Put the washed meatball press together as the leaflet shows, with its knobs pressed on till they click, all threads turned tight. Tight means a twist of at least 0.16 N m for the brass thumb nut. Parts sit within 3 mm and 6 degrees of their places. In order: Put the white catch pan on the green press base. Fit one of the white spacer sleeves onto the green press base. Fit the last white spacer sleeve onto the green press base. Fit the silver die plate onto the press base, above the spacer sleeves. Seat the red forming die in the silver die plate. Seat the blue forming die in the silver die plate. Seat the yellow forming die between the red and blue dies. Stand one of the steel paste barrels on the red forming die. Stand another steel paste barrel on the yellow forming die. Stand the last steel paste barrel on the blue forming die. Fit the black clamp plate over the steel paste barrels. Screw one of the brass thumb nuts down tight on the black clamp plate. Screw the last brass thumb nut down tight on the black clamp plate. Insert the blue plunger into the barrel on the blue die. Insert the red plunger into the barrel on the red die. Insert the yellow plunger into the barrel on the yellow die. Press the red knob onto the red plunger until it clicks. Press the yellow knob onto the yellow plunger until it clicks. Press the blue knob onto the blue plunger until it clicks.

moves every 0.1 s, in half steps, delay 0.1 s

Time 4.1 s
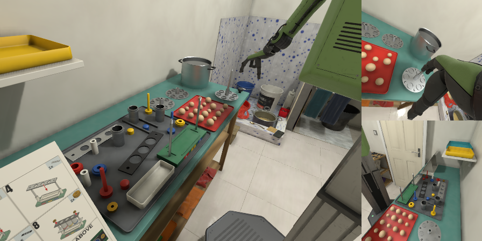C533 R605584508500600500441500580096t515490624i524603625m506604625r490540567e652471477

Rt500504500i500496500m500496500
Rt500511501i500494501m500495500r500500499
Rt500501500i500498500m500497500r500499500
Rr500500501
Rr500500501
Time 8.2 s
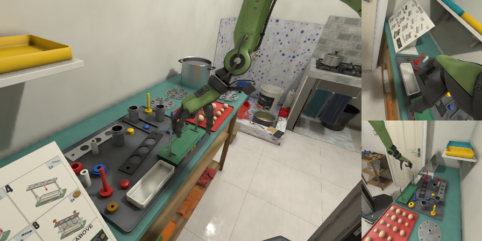C533 R516584361500600500404500471079t515500624i524594626m506594625r490540567e560470394

B501499564
R503498501 B501499557
B501499549
R499500503 B501499541
B501499532
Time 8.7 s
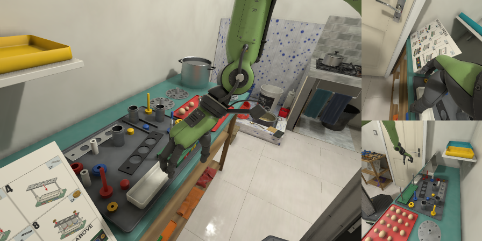C533 R511584326500600500414500449079t515500624i524594626m506594625r490540567e545470367

R501500502 B501499522
B500499513
R501500504
hold
hold
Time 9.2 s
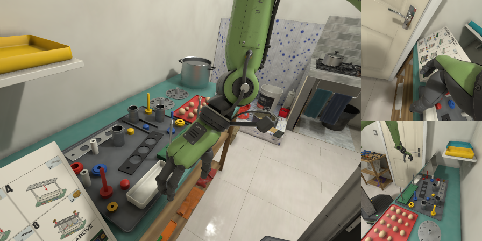C533 R511584317500600500417500444079t515500624i524594626m506594625r490540567e543470362

hold
hold
B500500500
E489498
E466495
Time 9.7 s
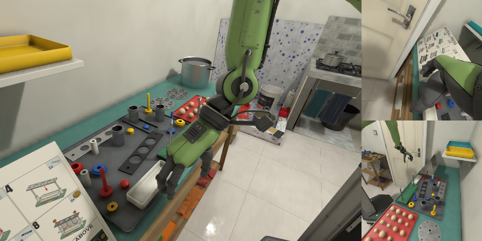C533 R510584318500600500417500444079t515500624i524594626m506594625r490540567e544471363

E434491
E400487
E372483
E351480
E341478
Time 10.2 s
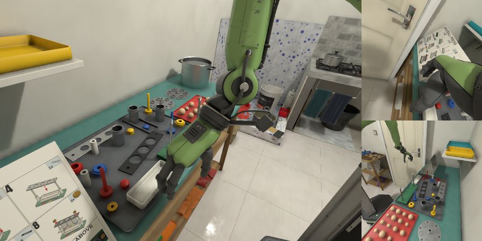C533 R510584318500600500417500444079t515500624i524594626m506594625r490540567e544471363

E341478
E352480
E373483
E402487
E438491
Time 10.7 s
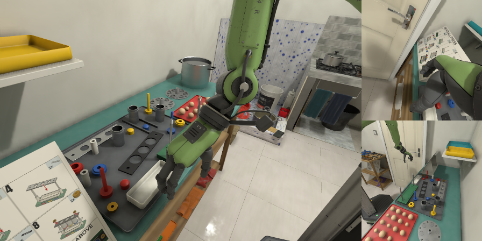C533 R510584318500600500417500444079t515500624i524594626m506594625r490540567e544471363

hold
hold
hold
hold
hold
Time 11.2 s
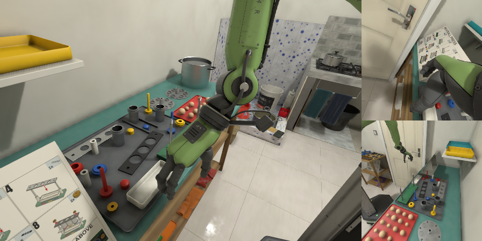C533 R510584318500600500417500444079t515500624i524594626m506594625r490540567e544471363

hold
R478486509496504508500
R455472520495508516500
R435458533491512522500
R428450543491514526500
R424446551491516528500
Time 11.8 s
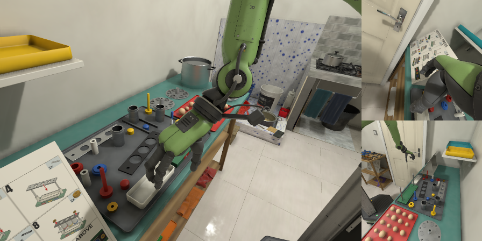C533 R502579321491599497415490449079t515500624i524594626m506594625r490540567e545471370

R424444557491518528500
R430446563493520528500
R435450569493522528500
R439454576495524526500
R443456582495526524500
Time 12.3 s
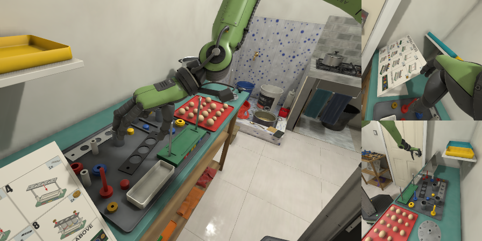C533 R481564338463593494413463467079t515500624i524594626m506594625r490540567e553478393

R450462590495528524500
R456468596495530522500
R464478602495532520500
R470488601495534516500
R480504603494536512500
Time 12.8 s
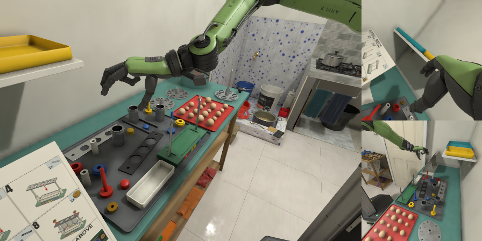C533 R469556360447585500416447489079t515500624i524594626m506594625r490540567e561490407

R488516601494538508500
R498534594494538504500
R503550586494538500500
R513572568494538494500
R518584549492536488500
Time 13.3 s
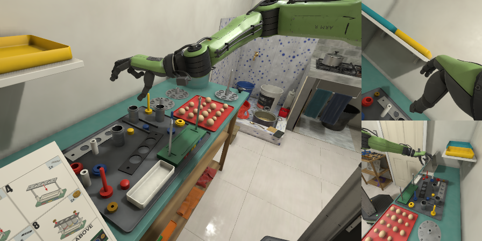C533 R466562386444582514421442519079t515500624i524594626m506594625r490540567e571514416

R523592527489532484500
R526600507489526480500
R529600485489522478500
R531596469489516476500
R530590451487512476500
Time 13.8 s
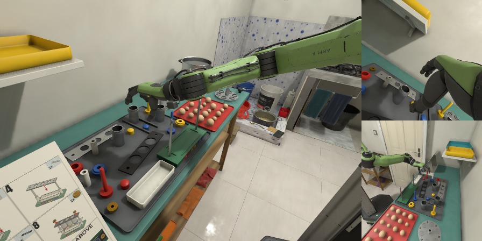C533 R473587392462591519421458545079t515500624i524594626m506594625r490540567e576545407

R528586439487508476500
R527578429489506476500
R527572421489502476500
R525560419489500478500
R523552421489498480500
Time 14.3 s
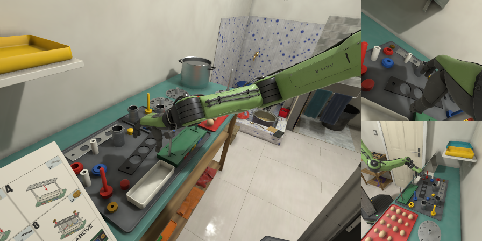C533 R481609376484598510418481554079t515500624i524594626m506594625r490540567e577562390

R521540427491496482500
R517532435493496484500
R514524447494496488500
R510518458496498492500
R507510476498498496500
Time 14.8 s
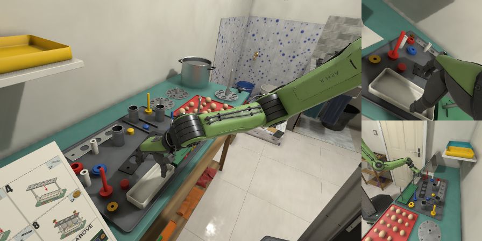C533 R486619358499600503415498552079t515500624i524594626m506594625r490540567e576569376

hold
R500500500500500500500
hold
R500502500
R500512500498500502500
R500524502496500502500
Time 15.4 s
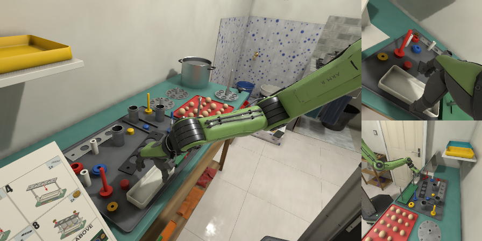C533 R487621355501600501414500552079t515500624i524594626m506594625r490540567e576570374

R500530504496500502500
R500530504496500504500
R500526502496500504500
R500520502496502502500
R500510500
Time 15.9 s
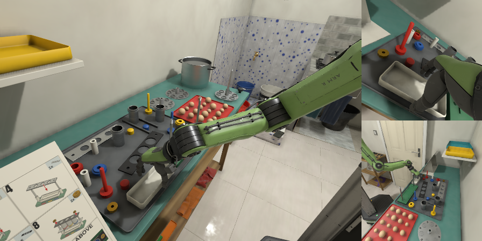C533 R487628356498600498414500551079t515500624i524594626m506594625r490540567e578571374

hold
hold
hold
Rt500505500i500496500m500495500
hold
Rt500505500i500496500m500495500
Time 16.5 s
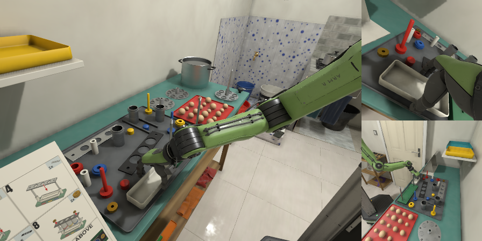C533 R487629356498600496415500552075t515502624i523592626m506592625r490540567e578572374

Rt500505500i500496500m500495500
Rt500505500i500496500m500495500
Rt500505500i500496500m500495500
Rt500499500i500496500m500499500
Rt500499500i500496500
Rt500503500i500499500m500498500r500500499
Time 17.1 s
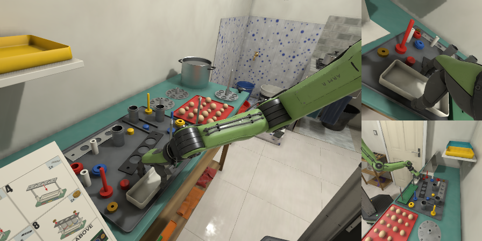C533 R487629356498600497415500552064t515507624i523586626m506586625r490540567e578572374

Rt500513500i500497500m500495499r500500498
Rt501521499i500494500m500491499r500500497
Rt501522498i499492499m500490498r500500497
Ri499490499m500489498r500500497
Rm500488498r500500497
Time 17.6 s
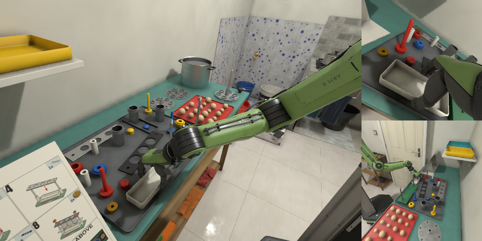C533 R487629356498600497415500552061t515509625i523585625m506585625r490540563e578572374

Rt501521498r500500497
Rr500500497
hold
R500490500500502500500r500501497
R500474500500508500500
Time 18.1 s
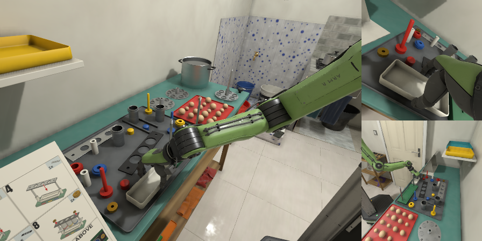C533 R487629356498600497415500552061t515509625i523585625m506585625r490540559e578572374

R500456488
R501446466500502500500m500489498r500501499
R502442442500492498500
R503442422500482496500
R506442410500476496500r500501499
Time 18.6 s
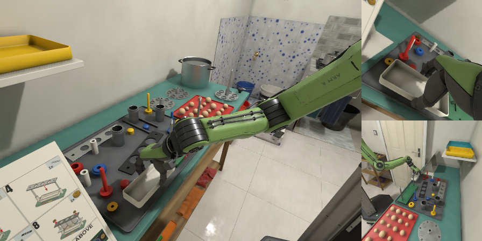C533 R487617348499600496415501552061t515509625i523585625m506585625r490542557e576571372

R508438408500472496500
R510434410500472498500
R513432413498472498500
R517428417500472500500
R521426419500470500500
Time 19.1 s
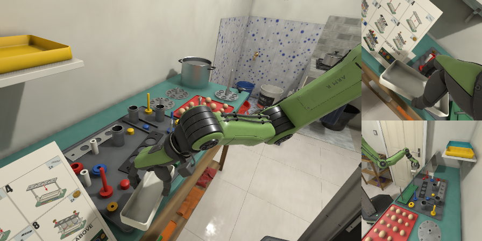C533 R490600325503600496405504530061t515509625i523585625m506585625r490543556e573572361

R523426423500470502500
R523428431500472502500
R524432441500474502500
R522440449500478502500
R520450459500482502500
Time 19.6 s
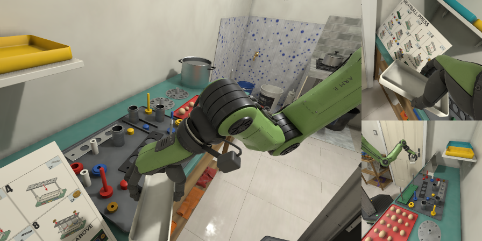C533 R496580307501600497400502503061t515509625i523585625m506585625r490543556e569571347

R517460469500484502500
R511472480500490502500
R506486490
R502498496500498500500
hold
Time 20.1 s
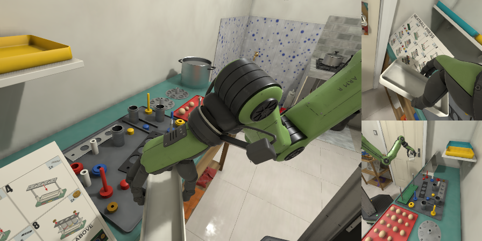C533 R499574302500600497400500495061t515509625i523585625m506585625r490543556e569570343

R500500500
B500500497
B501500489
B502500476
R500500502 B504500463
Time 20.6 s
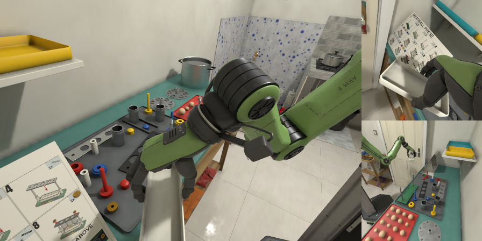C533 R498574305500600497400500497061t515509625i523585625m506585625r490543556e569570343

B505500451
R500500502 B506500441
R500500502500502500500 B507500433
B508500426
B508499421
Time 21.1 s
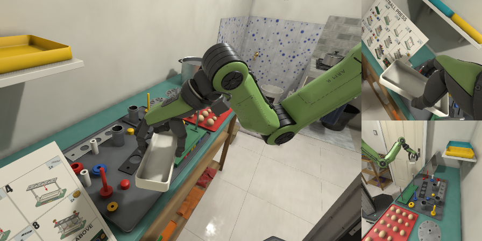C533 R495574336500600497401500517061t515509625i523585625m506585625r490543556e572570358

B508499419
B508499420
B507499422
B507499426
B507499432
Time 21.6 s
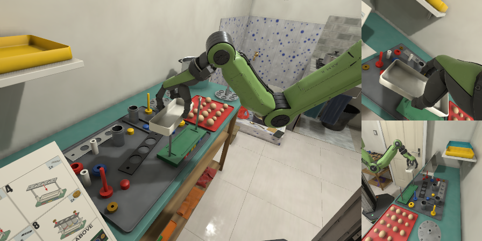C533 R502574380499600497410500544061t515509625i523585625m506585625r490543556e582570380

B506499441
B505500452
B504500462
B502500474
R500498497 B501500486
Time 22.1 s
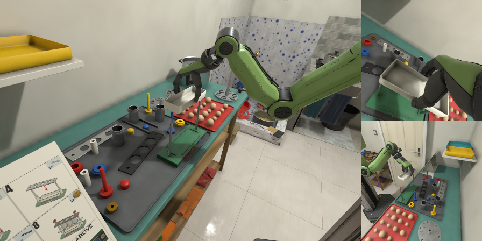C533 R513574407498600497420500560061t515509625i523585625m506585625r490543556e592570392

R500498497500498500500
hold
hold
R500500500500500500500
hold
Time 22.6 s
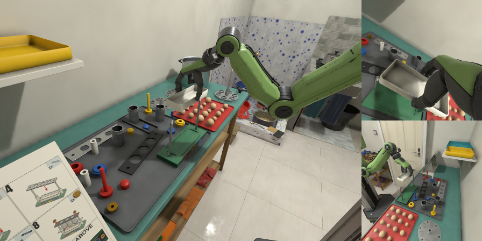C533 R514574408498600498420500561061t515509625i523585625m506585625r490543556e594570394

hold
R499522501
R497548503501498501500
R500572503501496501500
R501584504501496501500
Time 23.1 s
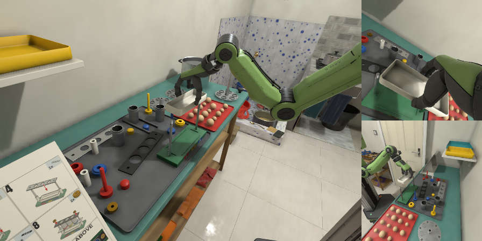C533 R514581409498600498420500560061t515509625i523585625m506585625r490543556e596572393

R504594504501496501500
R504596502500494503500
R506592500500494503500
R504584499500494503500
R504572499501494501500
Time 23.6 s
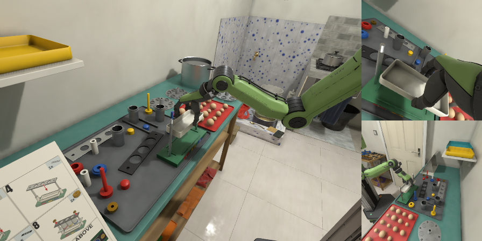C533 R515605409497600498417498556061t515509625i523585625m506585625r490543556e606578391

R501564499500494500500
R500552500
R500540500500498500500
R500520500
hold
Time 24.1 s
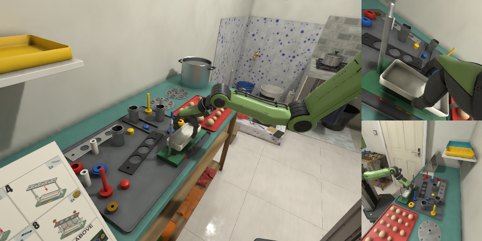C533 R515619409497600498415498553061t515509625i523585625m506585625r490543556e611580389

R500500500
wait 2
R500504500
R500508500499500499500
R500510497500500497500
R497510497500498497500
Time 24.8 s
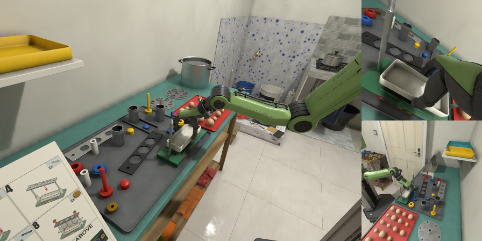C533 R515620409497600498415499553061t515509625i523585625m506585625r490543556e610580389

R499512499
R499512499499500499500
R500512500
R500508500
hold
